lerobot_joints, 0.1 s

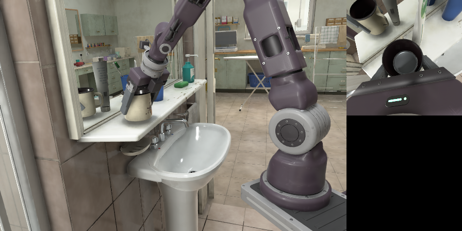R joints -19 17 9 120 -47 10 -128, 567 164 1086, 55 18 -81, 32 -95 0, 85. Camera -204 401 1294, 87 -40 -29, -44 -90 -5
{"j1.pos": -18.7, "j2.pos": 17.4, "j3.pos": 8.7, "j4.pos": 120.4, "j5.pos": -46.8, "j6.pos": 9.8, "j7.pos": -128.2, "grip.pos": 77}

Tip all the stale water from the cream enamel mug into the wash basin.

{"j1.pos": -14.9, "j2.pos": 11.0, "j3.pos": 14.2, "j4.pos": 124.3, "j5.pos": -42.2, "j6.pos": 13.5, "j7.pos": -130.8, "grip.pos": 68}
